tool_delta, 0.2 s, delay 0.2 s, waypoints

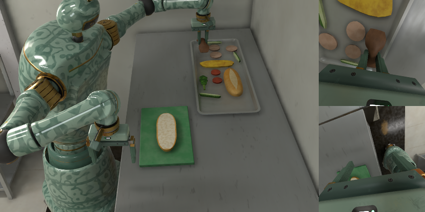R -186 816 807, 0 100 0, -100 0 6, 110. L 162 889 1654, 0 100 0, -100 0 -5, 22. Base. Camera 1774, -4 61 79, 100 6 0

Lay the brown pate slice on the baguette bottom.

R501499501 L510505496500500501499 B500500500
